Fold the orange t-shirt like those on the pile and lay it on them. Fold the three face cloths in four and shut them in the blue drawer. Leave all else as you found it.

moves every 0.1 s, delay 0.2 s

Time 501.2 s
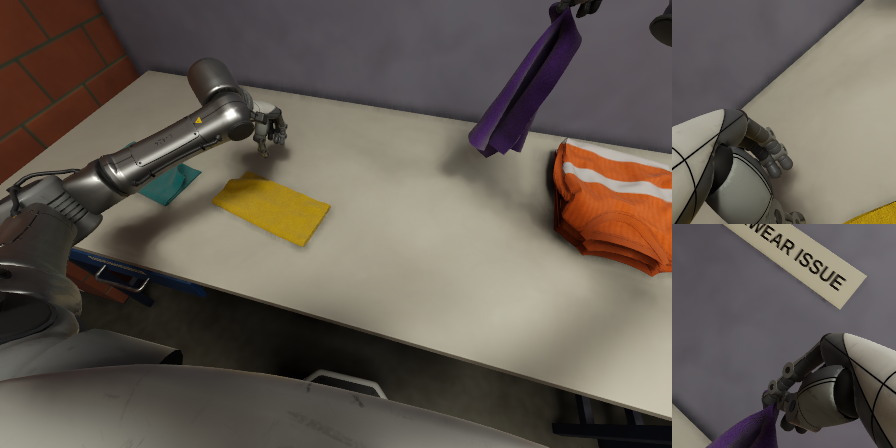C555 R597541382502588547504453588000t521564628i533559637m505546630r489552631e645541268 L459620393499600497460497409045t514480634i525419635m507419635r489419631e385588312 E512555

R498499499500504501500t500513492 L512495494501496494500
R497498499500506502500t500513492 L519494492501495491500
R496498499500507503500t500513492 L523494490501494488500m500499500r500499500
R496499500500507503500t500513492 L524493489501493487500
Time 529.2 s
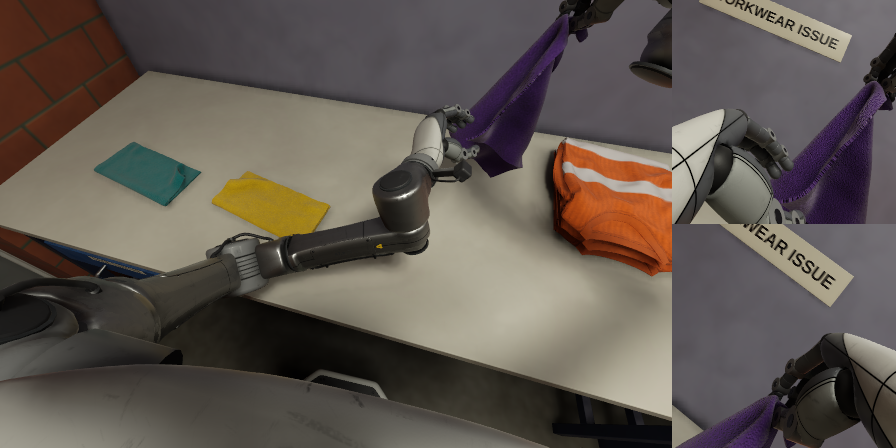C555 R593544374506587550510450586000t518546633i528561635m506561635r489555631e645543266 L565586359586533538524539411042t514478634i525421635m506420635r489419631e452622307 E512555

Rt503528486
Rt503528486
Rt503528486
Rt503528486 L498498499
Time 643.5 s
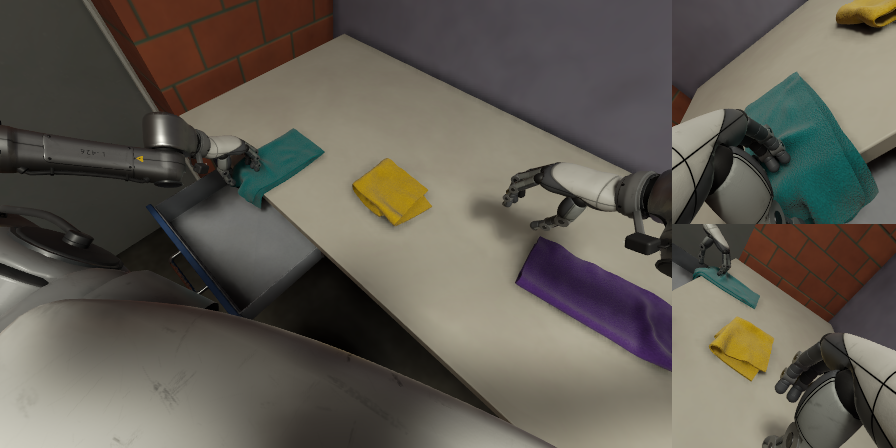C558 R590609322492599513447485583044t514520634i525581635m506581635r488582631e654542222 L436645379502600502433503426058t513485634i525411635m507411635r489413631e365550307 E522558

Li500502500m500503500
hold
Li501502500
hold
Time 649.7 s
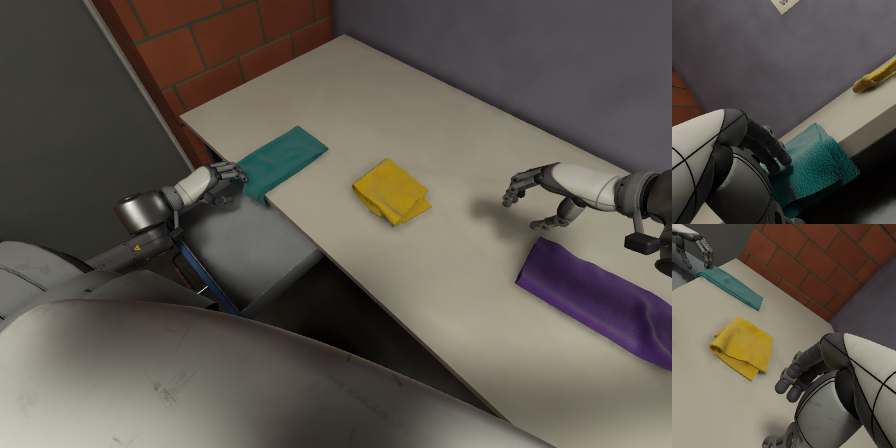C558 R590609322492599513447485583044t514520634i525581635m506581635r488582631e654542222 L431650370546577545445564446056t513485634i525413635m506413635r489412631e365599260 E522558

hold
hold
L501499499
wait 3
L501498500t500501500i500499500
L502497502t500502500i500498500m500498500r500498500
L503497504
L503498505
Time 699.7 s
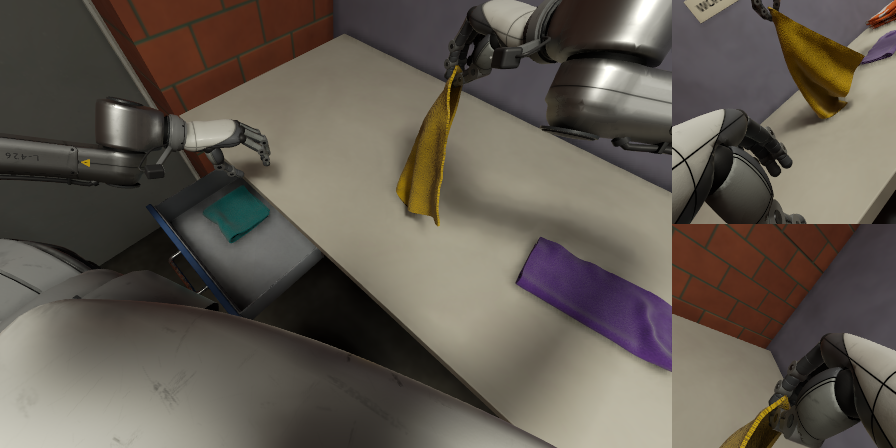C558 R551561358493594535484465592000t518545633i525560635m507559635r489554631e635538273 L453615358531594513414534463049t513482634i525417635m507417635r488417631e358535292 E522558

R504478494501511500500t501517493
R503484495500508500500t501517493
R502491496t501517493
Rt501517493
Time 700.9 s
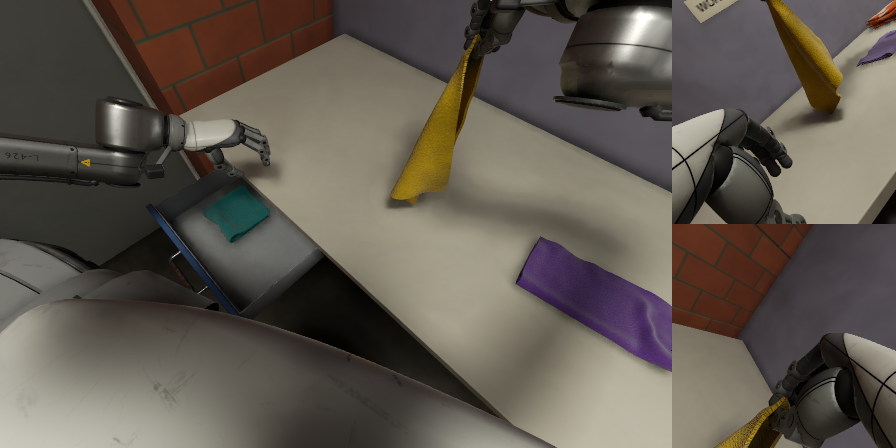C558 R552551356499593536500464593000t518545633i525560635m507559635r489554631e633531275 L453615358531594513414534463049t513482634i525417635m507417635r488417631e358535292 E522558

Rt501517493
Rt501517493
Rt501517493
Rt501517493
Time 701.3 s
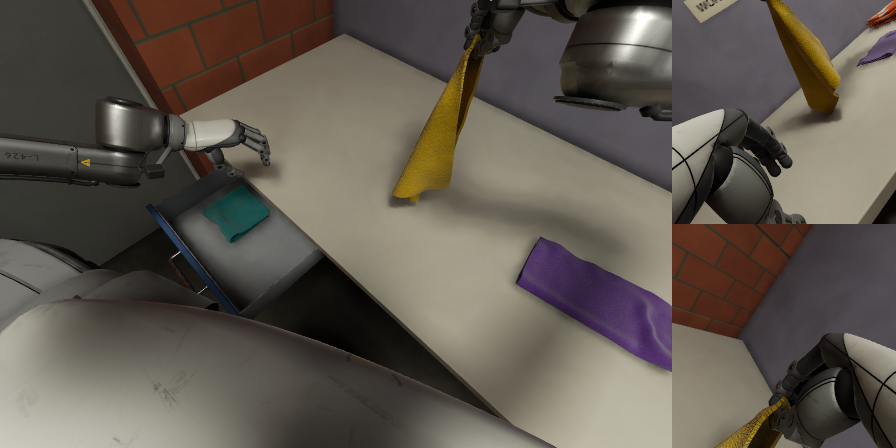C558 R552551356499593536500464593000t518545633i525560635m507559635r489554631e633531275 L453615358531594513414534463049t513482634i525417635m507417635r488417631e358535292 E522558

Rt501517493
Rt501517493
Rt501517493
Rt501517493
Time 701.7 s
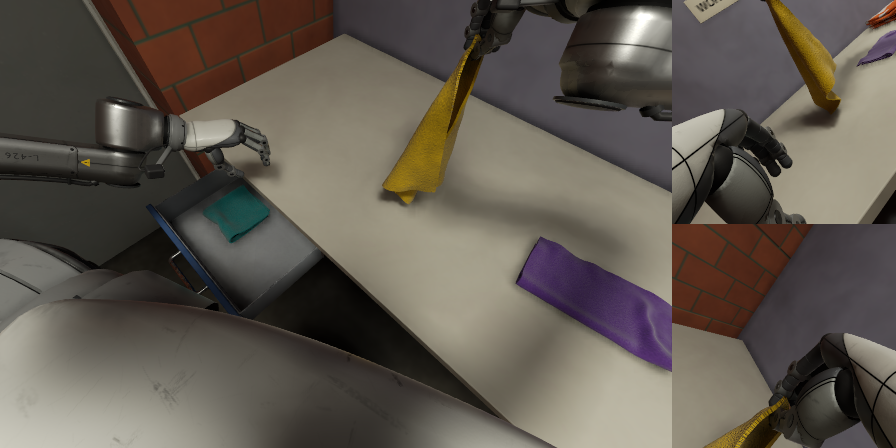C558 R552551356499593536500464593000t518545633i525560635m507559635r489554631e633531275 L453615358531594513414534463049t513482634i525417635m507417635r488417631e358535292 E522558

Rt501517493
Rt501517493
Rt501517493
Rt501517493
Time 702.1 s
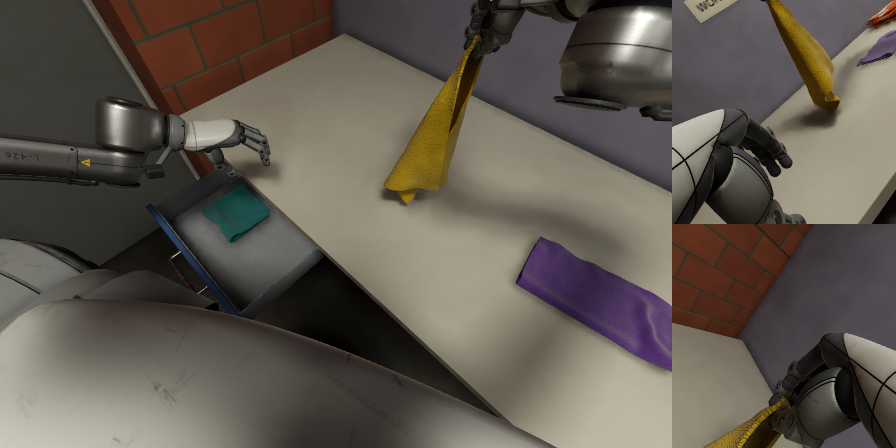C558 R552551356499593536500464593000t518545633i525560635m507559635r489554631e633531275 L453615358531594513414534463049t513482634i525417635m507417635r488417631e358535292 E522558

Rt501517493
Rt501517493
Rt501517493
Rt501517493
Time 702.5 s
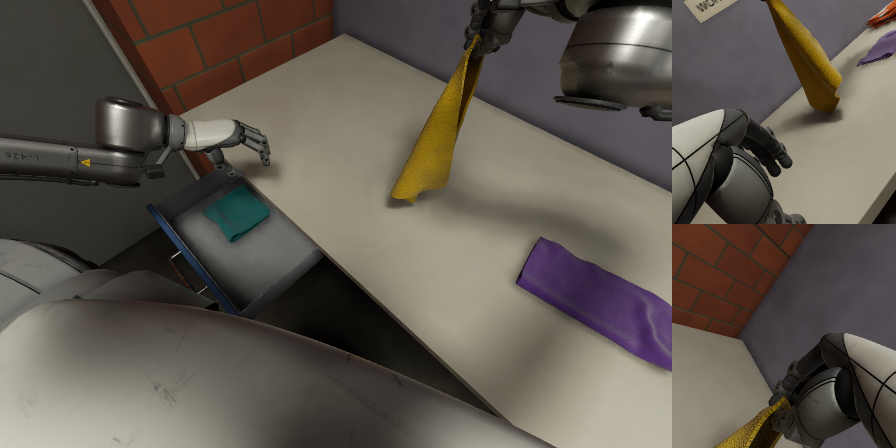C558 R552551356499593536500464593000t518545633i525560635m507559635r489554631e633531275 L453615358531594513414534463049t513482634i525417635m507417635r488417631e358535292 E522558

Rt501517493
Rt501517493
Rt501517493
Rt501517493
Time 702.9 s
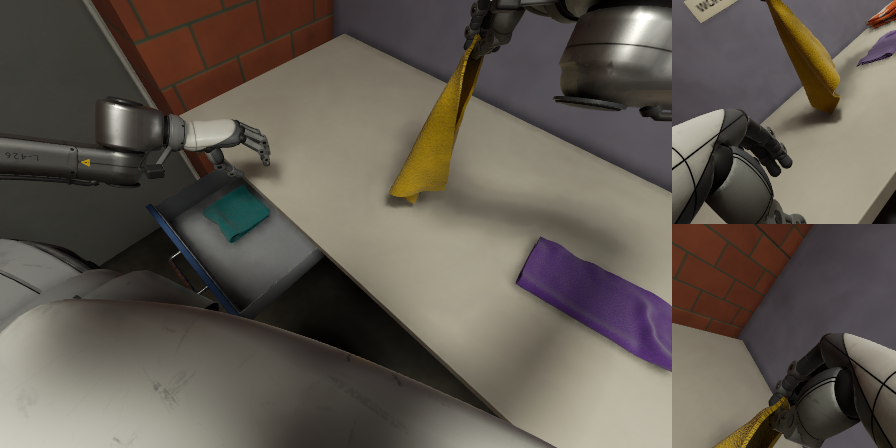C558 R552551356499593536500464593000t518545633i525560635m507559635r489554631e633531275 L453615358531594513414534463049t513482634i525417635m507417635r488417631e358535292 E522558

Rt501517493
Rt501517493
Rt501517493
Rt501517493
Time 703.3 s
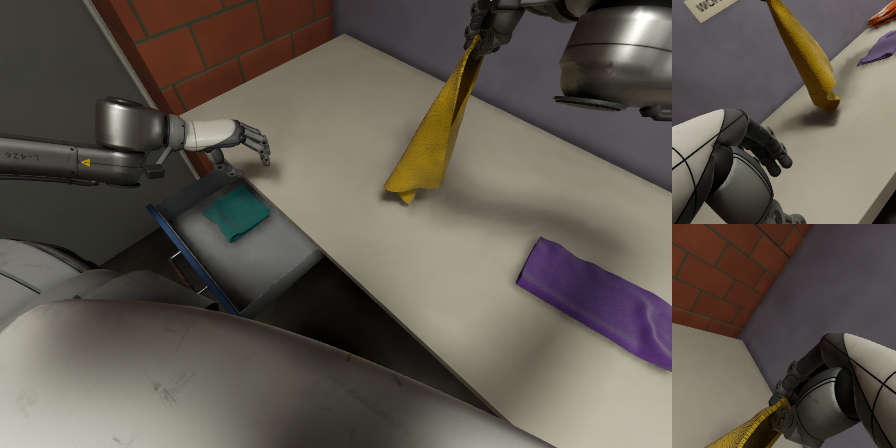C558 R552551356499593536500464593000t518545633i525560635m507559635r489554631e633531275 L453615358531594513414534463049t513482634i525417635m507417635r488417631e358535292 E522558

Rt501517493
Rt501517493
Rt501517493
Rt501517493
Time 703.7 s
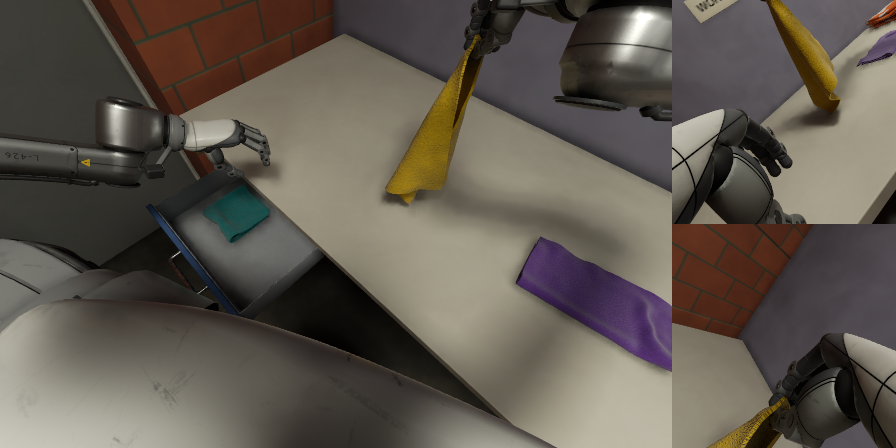C558 R552551356499593536500464593000t518545633i525560635m507559635r489554631e633531275 L453615358531594513414534463049t513482634i525417635m507417635r488417631e358535292 E522558

Rt501517493
Rt501517493
Rt501517493
Rt501517493
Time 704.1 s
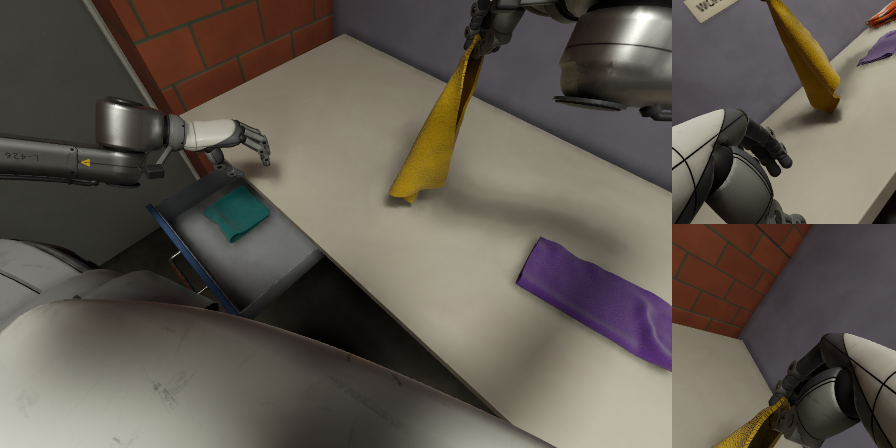C558 R552551356499593536500464593000t518545633i525560635m507559635r489554631e633531275 L453615358531594513414534463049t513482634i525417635m507417635r488417631e358535292 E522558

Rt501517493
Rt501517493
Rt501517493
Rt501517493
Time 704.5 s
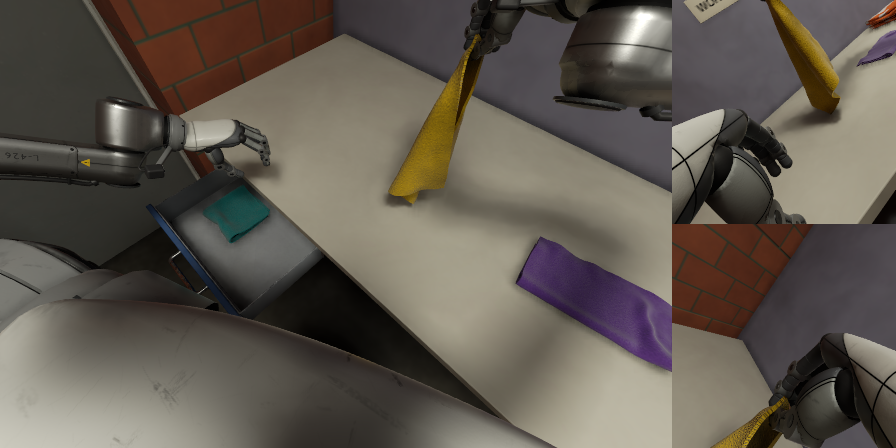C558 R552551356499593536500464593000t518545633i525560635m507559635r489554631e633531275 L453615358531594513414534463049t513482634i525417635m507417635r488417631e358535292 E522558

Rt501517493
Rt501517493
Rt501517493
Rt501517493
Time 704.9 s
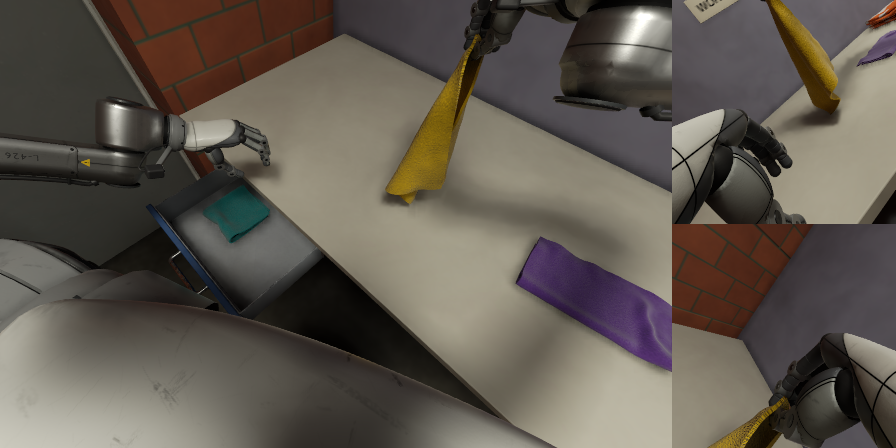C558 R552551356499593536500464593000t518545633i525560635m507559635r489554631e633531275 L453615358531594513414534463049t513482634i525417635m507417635r488417631e358535292 E522558

Rt501517493
Rt501517493
Rt501517493
Rt501517493
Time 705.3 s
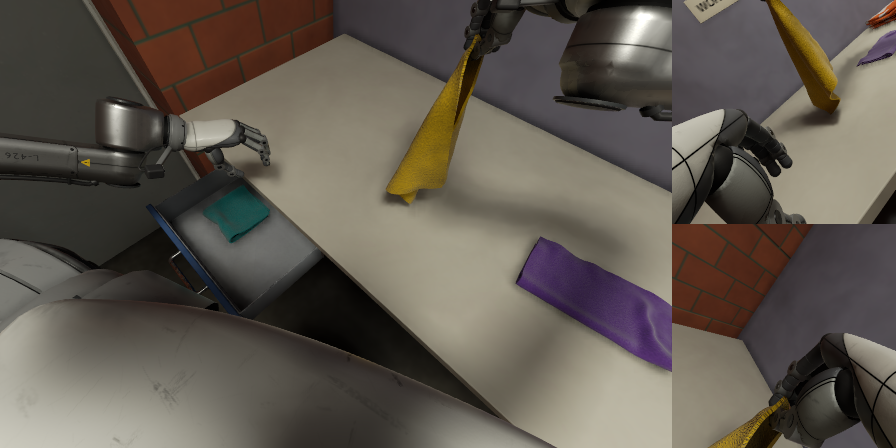C558 R552551356499593536500464593000t518545633i525560635m507559635r489554631e633531275 L453615358531594513414534463049t513482634i525417635m507417635r488417631e358535292 E522558

Rt501517493
Rt501517493
Rt501517493
Rt501517493
R500498498499498499500t501517493 L502498499499500499500
R500498498497495499500t501517493 L504496501497499498500
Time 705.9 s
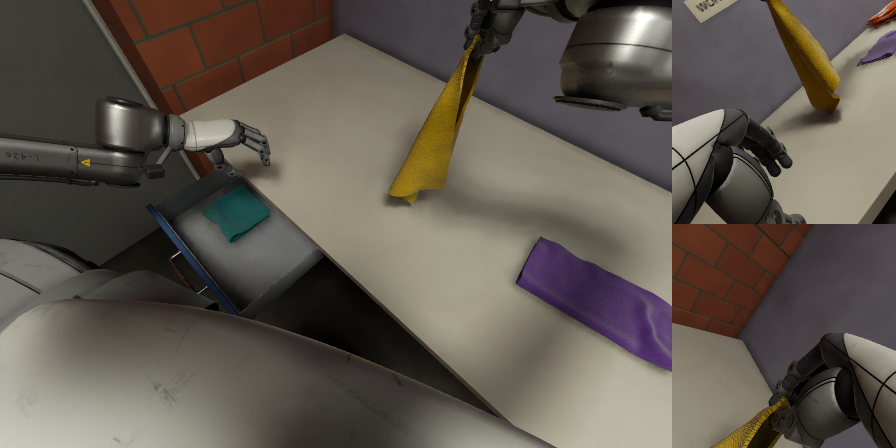C558 R552551356499593536500464593000t518545633i525560635m507559635r489554631e633531275 L453615358531594513414534463049t513482634i525417635m507417635r488417631e358535292 E522558

R500497497495491498500t501517493 L507494504495499496500
R500497497494488497500t501517493 L509494506493499495500
R500496497494487497500t501517493 L511494506492499495500
R500496496493487498500t501517493e502487494 L511494506491498495500
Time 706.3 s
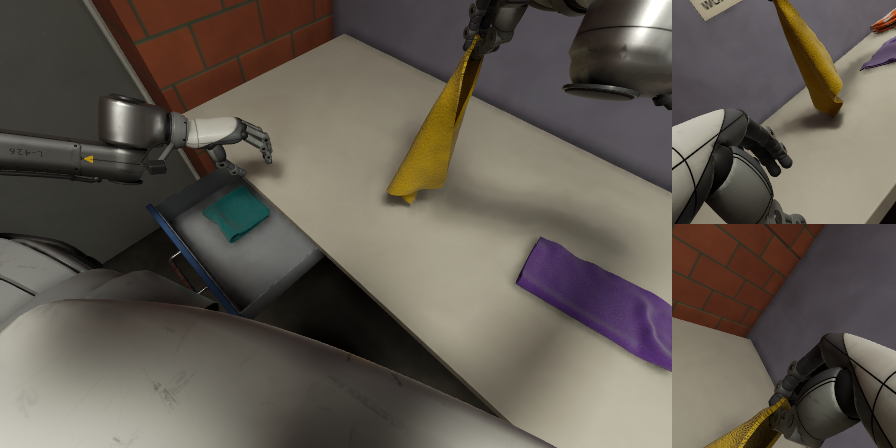C558 R552551356498595531490469595000t518545633i525560635m507559635r489554631e633528273 L455614359535593508416535460049t513482634i525417635m507417635r488417631e360535295 E522558

R500496496493486498500t501517493 L511494506491498495500
R499496496493486497500t501517493 L511494506492499495500
R500496496493487497500t501517493 L512495506492499495500
R500496496493487497500t501517493 L511495506491499495500
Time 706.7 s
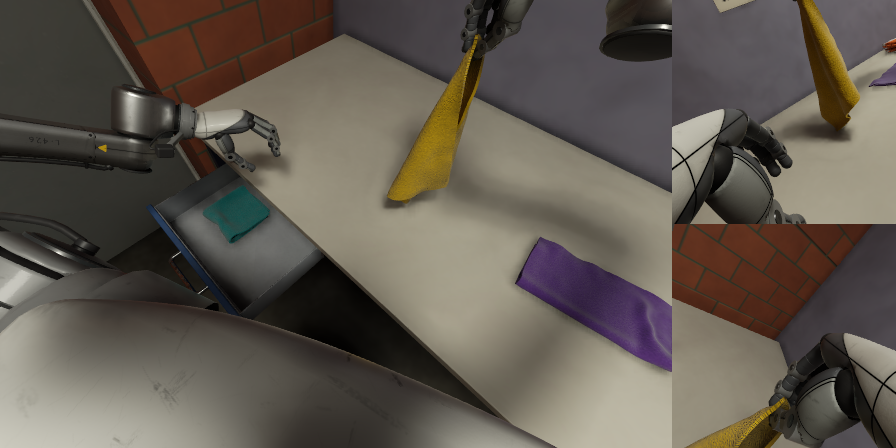C558 R551550354497598520469480593000t518545633i525560635m506558635r489554631e634523271 L460612362542591497419536453049t513482634i525417635m507417635r488417631e362537301 E522558

R499496496493486497500t501517493 L511495506491499494500
R499496496493486497500t501517493 L512496505492498494500
R499496497493486498500t501517493 L512497506492498495500
R499497497493487498500t501517493 L513496506492499495500
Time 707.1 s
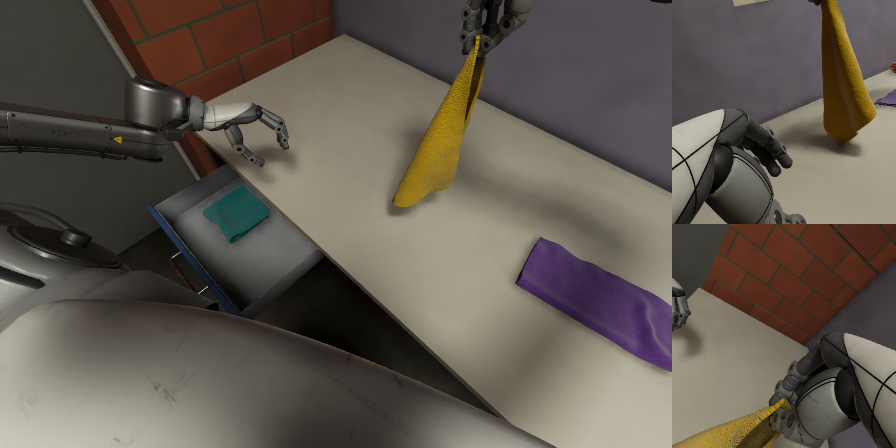C558 R551549353499600509450492586000t518545633i525560635m506558635r489554631e632519272 L465610365549586485423536447049t513482634i525417635m507417635r488417631e365541306 E522558

R499497496494487497500t501517493 L512497506492499495500
R499497496495486496500t501517493 L512498505492498495500
R499497496496486496500t501517493 L513498505492498495500e507516511
R498498495497486495500t501517493 L513499504492499495500
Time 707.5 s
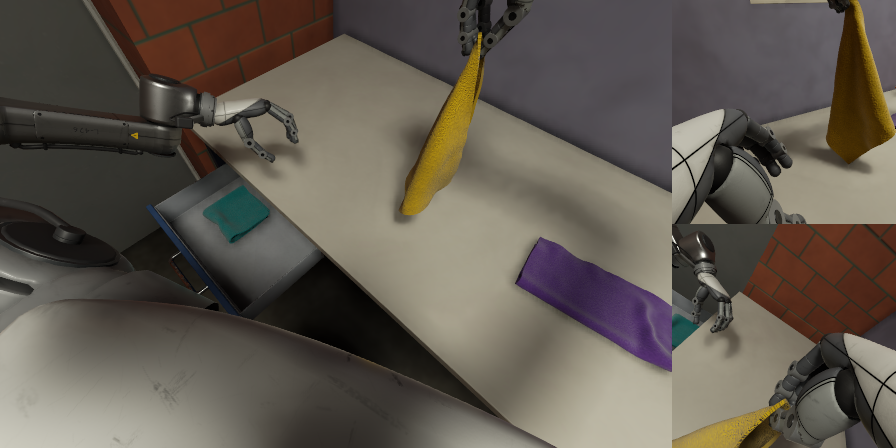C558 R550548351503600499431503573000t518545633i525560635m506558634r489554631e629518275 L471609367557578475427534441049t513482634i525417635m507417635r488417631e367545311 E522558

R498498495498485495500t501517493m500495498 L513499505492499495500
R498497495498485495500t501517493 L513498505492498495500
R499497495498486495500t501517493 L514499505492498495500
R499498495498486495500t501517493e489496510 L514499504493499495500
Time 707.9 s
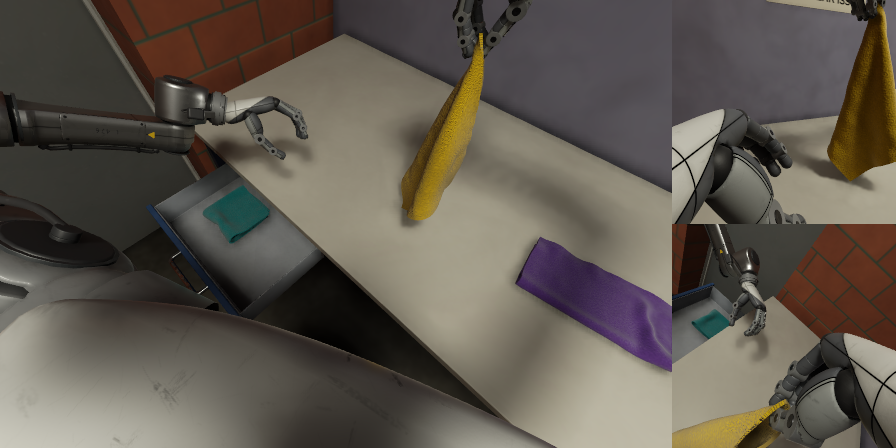C558 R550548350511599497418511556000t518545633i524560635m506557634r489554631e626517279 L477608370563570467431531435049t513482634i525417635m507417635r488417631e370551315 E522558

R498498496498485495500t501517493e488495510 L514499504493499495500
R498498496498485495500t501517493 L514499504492498496500
R498498495498486495500t501517493 L514499504492498496500
R499498495498486495500t501517493 L514499504492499495500i500501500
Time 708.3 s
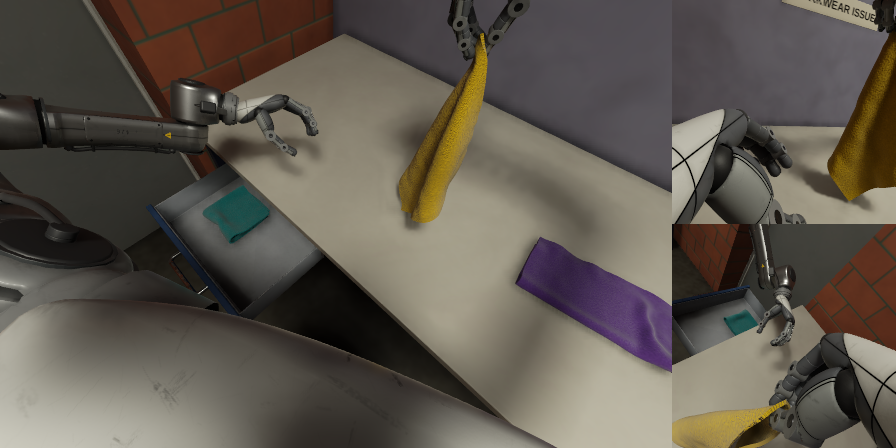C558 R549547349518598497409518538000t518545633i524560635m506557634r489554631e622515282 L483608372568562461434529431049t513482634i525417635m507417635r488417631e374555319 E522558

R499498495498486495500t501517493 L514499503493499495500
R499498495498485494500t501517493 L514499503493498495500
R499498495498485494500t501517493 L514500502492498495500
R498498495499486495500t501517493 L514500502492499495500t500499500
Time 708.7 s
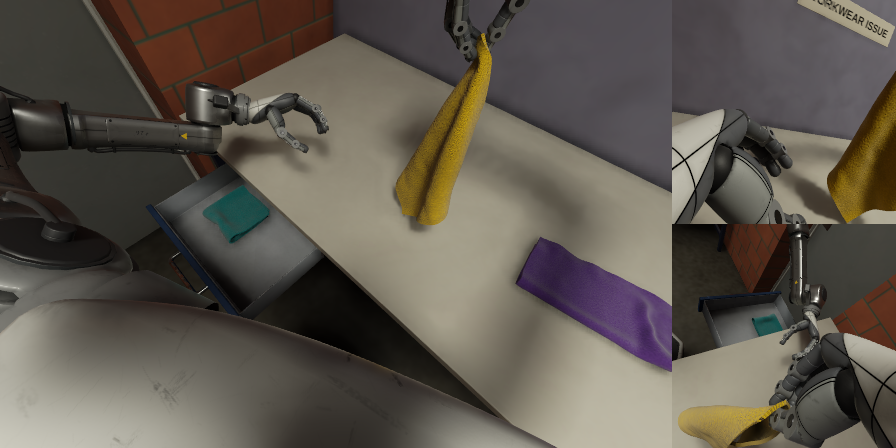C558 R549547347527596500405527515000t518545633i524560635m506557634r489554631e617514286 L489608374573551455437524426048t513482634i525417635m507417635r488417631e378560322 E522558

R498498495499486496500t501517493 L513500502493499496500
R499499495499485496500t501517493 L513500501493498496500
R499499495500485496500t501517493 L513500501493498496500
R499499495501485497500t501517493 L513500501493499496500
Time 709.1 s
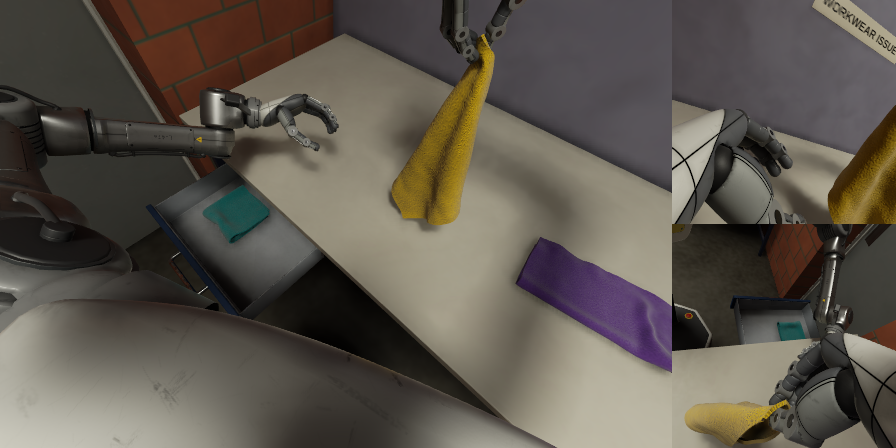C558 R548546346533594505406533493000t518545633i524560635m506557634r489554631e613514289 L495608375577540451440520422048t513481634i525417635m507417635r488417631e382565325 E522558

R499499495501485497500t501517493 L513500501494499496500
R500499495501485497500t501517493 L513500500494499496500m500501500r500501500
R500498495501485498500t501517493e495499503 L513500500493499496500
R500499494501484498500t501517493e496498502 L513500500493499496500
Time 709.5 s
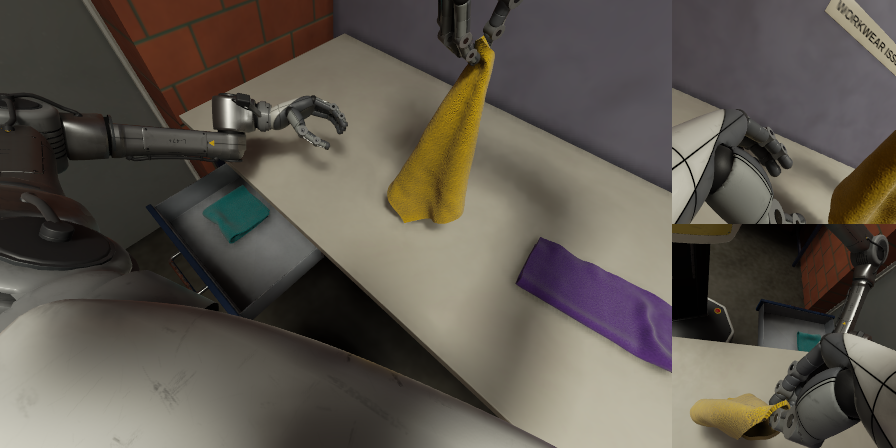C558 R548546345535593513410537475000t518545633i524560635m506557634r489554631e611515291 L500608376580531448442516420048t513481634i525417635m507417635r488417631e385569327 E522558

R500499494502485498500t501517493e496500503 L513501500493498496500
R500499495502485497500t501517493 L512501499494498496500
R500499495501485497500t501517493i498488496 L512501499494499496500
R499499495501485498500t501517493e495498503 L512501499494499496500i500501500
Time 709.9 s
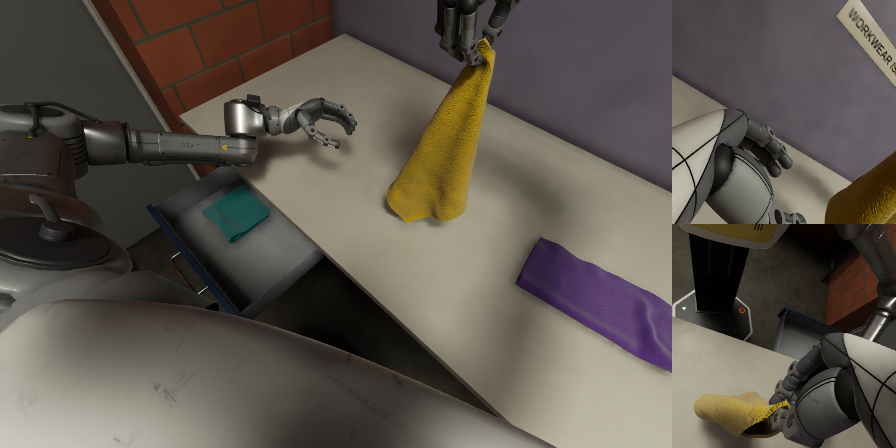C558 R547546344534591524421541454000t518545633i525561635m506557634r489554631e610514291 L506608376582520447444510418047t513481634i525417635m507418635r488417631e389574328 E522558

R500499496501485498500t501517493m500495498e496495501 L513501499493499496500
R501499495501485497500t501517493r500499500e497491499 L513501498493499496500
R500499495501485497500t501517493e496488498 L513501498494499496500
R500499495501485498500t501517493e497491498 L512501498494498496500
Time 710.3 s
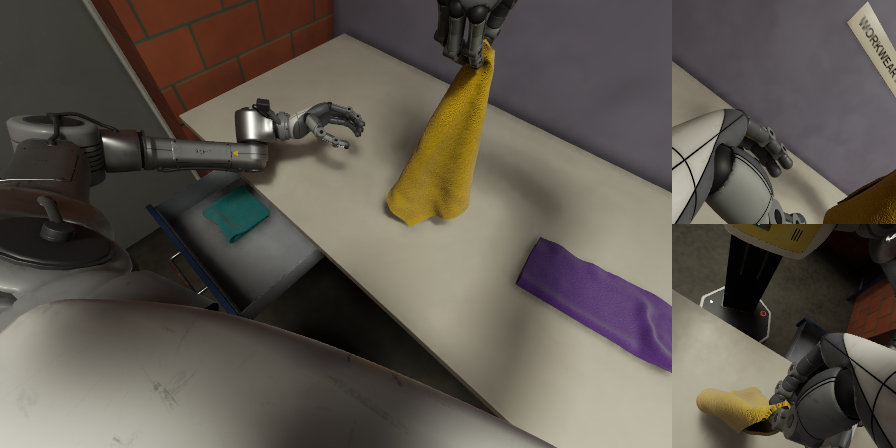C558 R547546343530589533435545438000t518545633i524560635m507557634r489554631e609512291 L511609376584509446446505416047t513481634i525418635m507418635r488417631e393579329 E522558

R500499496501487498500t501517493e498495499 L510501498494498497500
R501499497501490499500t501517493e498496500 L507501498496499498500
R501499498501495499500t501517493 L504500498498500499500
Rt501517493 L502499498
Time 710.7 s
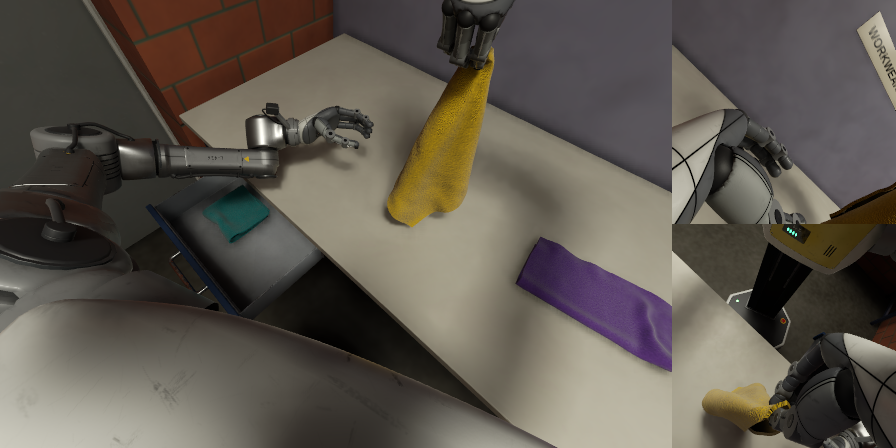C558 R547546342526588540449547428000t518545633i524561636m507556634r489553631e608508290 L515609376585500447447501415047t513481634i525418635m507418635r488417631e395583329 E522558

R500499498t501517493
Rt501517493
Rt501517493
Rt501517493
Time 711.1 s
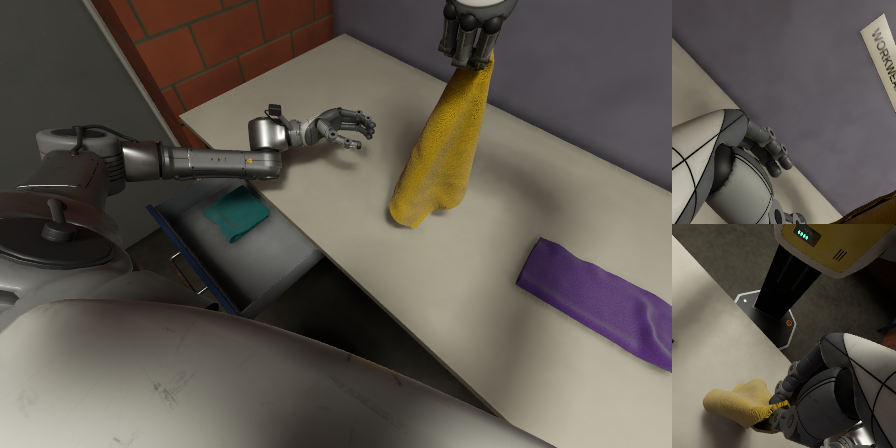C558 R546546342526588540450548428000t518545633i524561636m507556634r489553631e608508290 L516609376585500447447500415047t513481634i525418635m507418635r488417631e395584329 E522558

Rt501517493
Rt501517493
Rt501517493
Rt501517493
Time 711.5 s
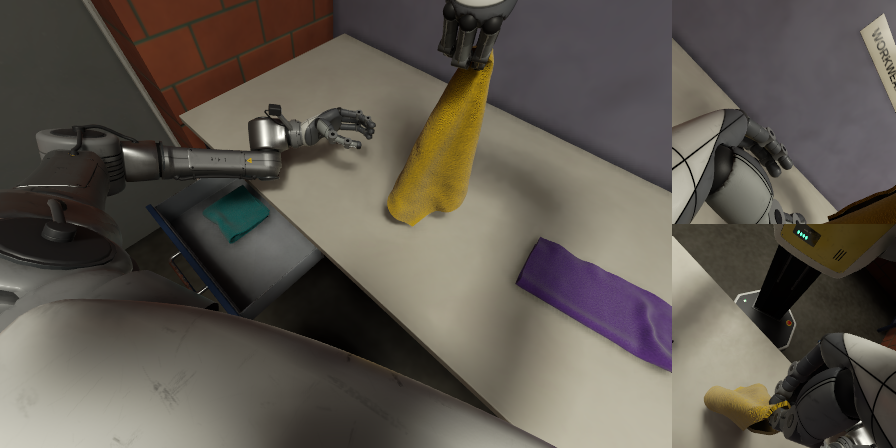C558 R546546342526588540450548428000t518545633i524561636m507556634r489553631e608508290 L516609376585500447447500415047t513481634i525418635m507418635r488417631e395584329 E522558

Rt501517493
Rt501517493
Rt501517493
Rt501517493
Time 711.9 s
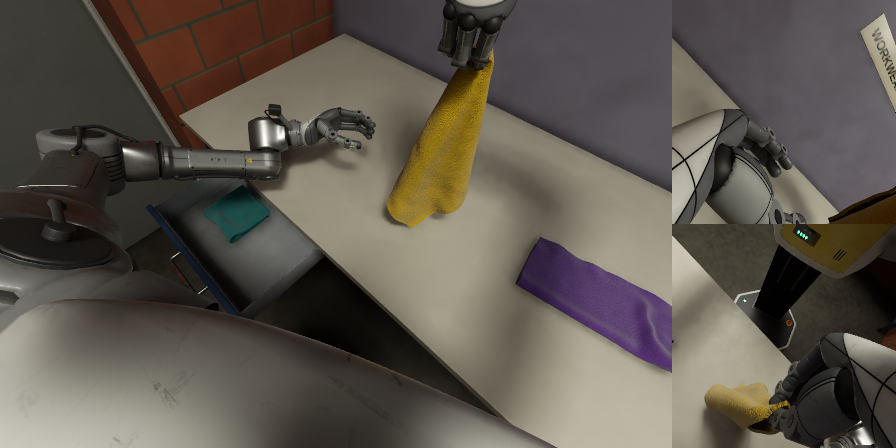C558 R546546342526588540450548428000t518545633i524561636m507556634r489553631e608508290 L516609376585500447447500415047t513481634i525418635m507418635r488417631e395584329 E522558

Rt501517493
Rt501517493
Rt501517493
Rt501517493
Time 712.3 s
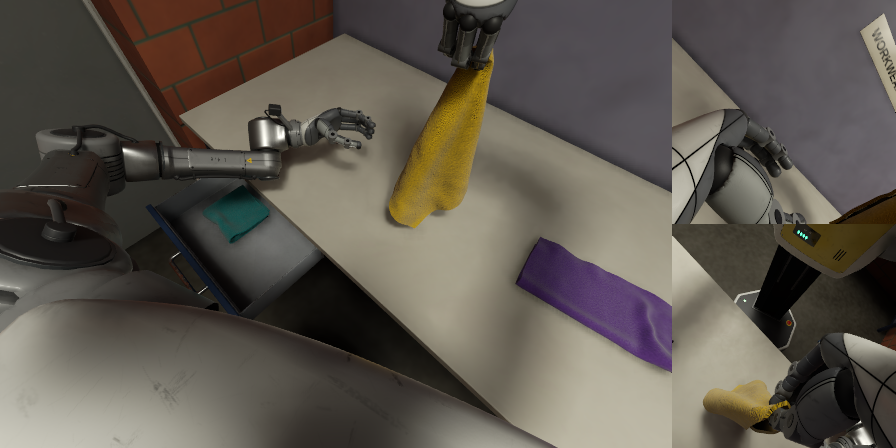C558 R546546342526588540450548428000t518545633i524561636m507556634r489553631e608508290 L516609376585500447447500415047t513481634i525418635m507418635r488417631e395584329 E522558

Rt501517493
Rt501517493
Rt501517493
Rt501517493
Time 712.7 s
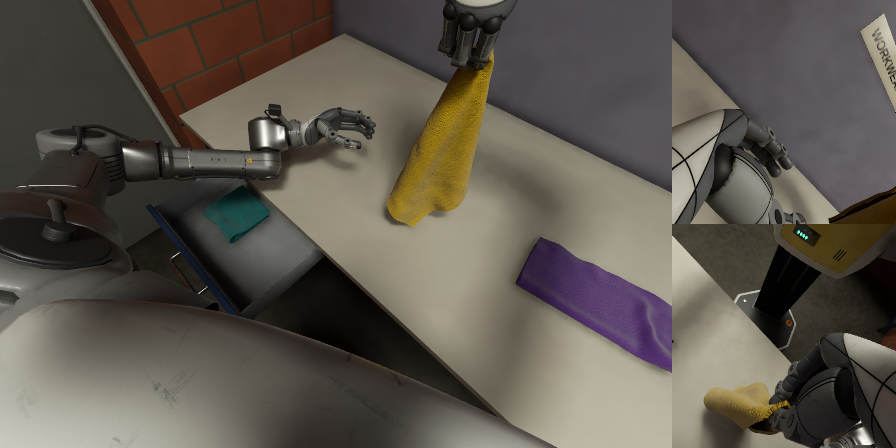C558 R546546342526588540450548428000t518545633i524561636m507556634r489553631e608508290 L516609376585500447447500415047t513481634i525418635m507418635r488417631e395584329 E522558

Rt501517493
Rt501517493
Rt501517493
Rt501517493
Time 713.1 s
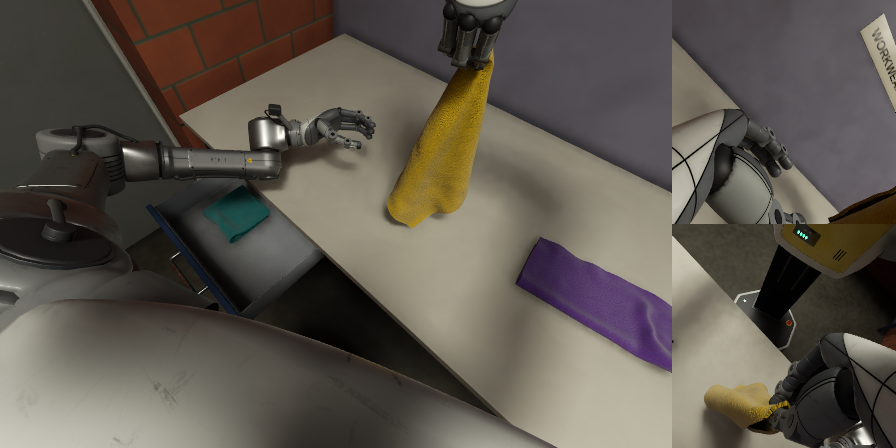C558 R546546342526588540450548428000t518545633i524561636m507556634r489553631e608508290 L516609376585500447447500415047t513481634i525418635m507418635r488417631e395584329 E522558

Rt501517493
Rt501517493
Rt501517493
Rt501517493
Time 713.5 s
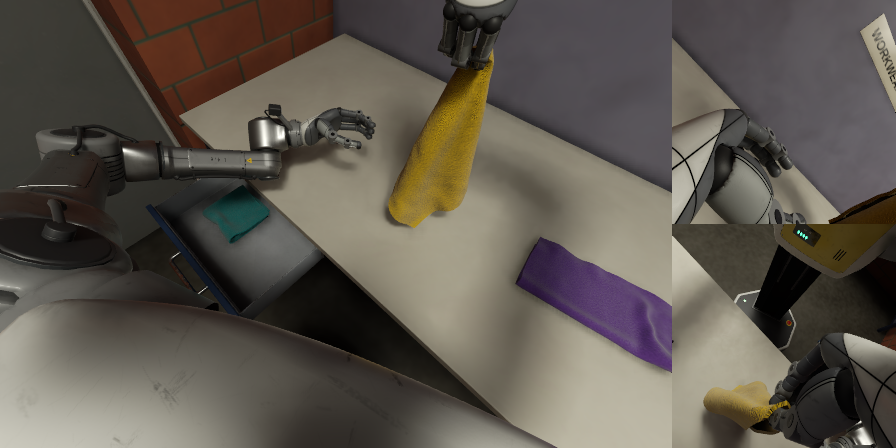C558 R546546342526588540450548428000t518545633i524561636m507556634r489553631e608508290 L516609376585500447447500415047t513481634i525418635m507418635r488417631e395584329 E522558

Rt501517493
Rt501517493
Rt501517493
Rt501517493
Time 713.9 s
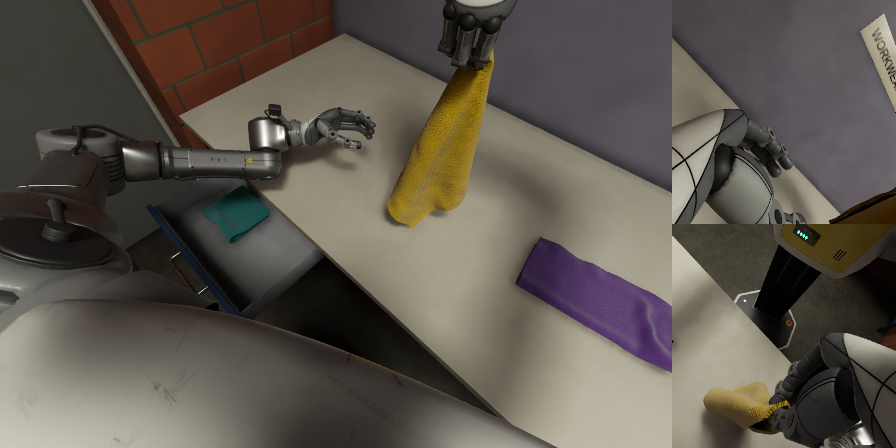C558 R546546342526588540450548428000t518545633i524561636m507556634r489553631e608508290 L516609376585500447447500415047t513481634i525418635m507418635r488417631e395584329 E522558

Rt501517493
Rt501517493
Rt501517493 Lt500499500m500501500
Rt501517493 L505498498500501500500t500496500i500502500
Rt501517493 L510497498500503500500t500499500i500501500r500501500
